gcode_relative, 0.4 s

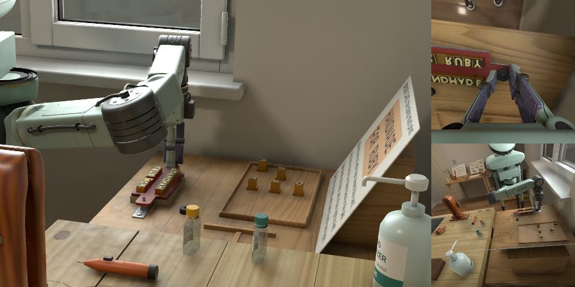R 556 146 45, 0 0 -100, 12 99 0, 24. Base. Camera 635 -1395 585, 1 95 -31, 100 0 4

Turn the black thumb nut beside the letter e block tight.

G91 G1 X-0.2 Y0.3 Z-0.1 A0.0 B0.1 C-51.1 S20.1
